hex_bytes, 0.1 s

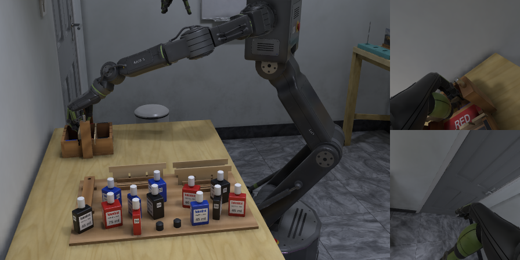R -79 226 1906, 0 100 0, -93 0 36, 96, tips 15 -12 123, 21 106 124, 4 106 125, -13 107 122, -28 104 102. L -387 547 1391, -8 100 -4, 98 9 18, 0, tips 15 -40 124, 23 -54 126, 6 -54 125, -10 -43 56, -22 -42 51. Base. Camera 611, 0 37 93, 100 0 0

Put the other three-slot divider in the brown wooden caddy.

8008008008008008000008008008008008008008008008008008008008008008008017FE81E800800800FFF800800800800800800800800800800800800800800800800800800
